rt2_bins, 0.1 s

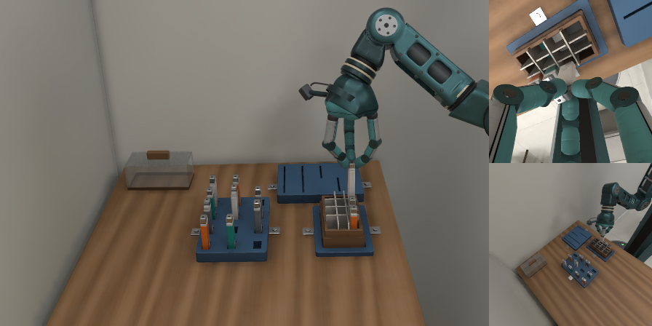R 327 164 144, -3 1 -100, -23 -97 -1, 8, tips 0 -14 151, 9 5 151, -11 6 152. Base. Camera -398 1017 686, 69 -57 -44, -66 -75 -6

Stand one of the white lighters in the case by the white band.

0 128 128 116 128 128 128 255 128 128 128 128 128 128 128 128 128 128 128 128
